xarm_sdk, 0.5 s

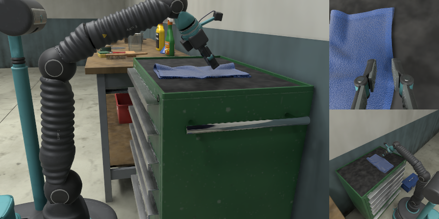R 576 6 1016, 62 16 -77, 4 -98 -18, 24. Camera 215 -871 1161, 21 92 -32, 98 -22 1
arm.set_servo_cartesian([575.6, 5.7, 1016.0, -167.0, -38.1, -6.0])
arm.set_gripper_position(216)

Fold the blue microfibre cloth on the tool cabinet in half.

arm.set_servo_cartesian([657.7, 86.4, 1026.5, -176.5, -38.3, -5.8])
arm.set_gripper_position(136)
